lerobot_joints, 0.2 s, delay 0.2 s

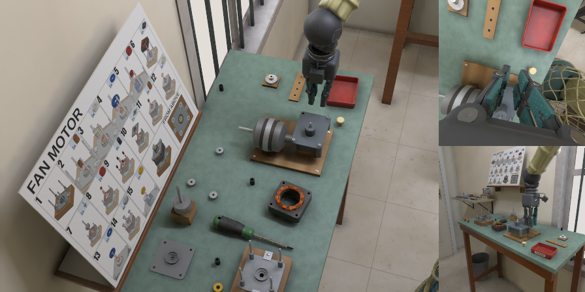R joints 118 41 42 116 -82 -56 -27, 651 -201 118, 0 0 -100, -100 -1 0, 18. Torso joints 717. Camera 446 786 1278, 27 -53 -80, -93 -34 -9
{"j1.pos": 118.2, "j2.pos": 40.8, "j3.pos": 41.9, "j4.pos": 116.4, "j5.pos": -81.6, "j6.pos": -56.2, "j7.pos": -26.6, "grip.pos": 16, "t1.pos": 717.0}

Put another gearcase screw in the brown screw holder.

{"j1.pos": 117.4, "j2.pos": 36.4, "j3.pos": 43.3, "j4.pos": 120.3, "j5.pos": -83.1, "j6.pos": -54.6, "j7.pos": -18.3, "grip.pos": 16, "t1.pos": 717.1}
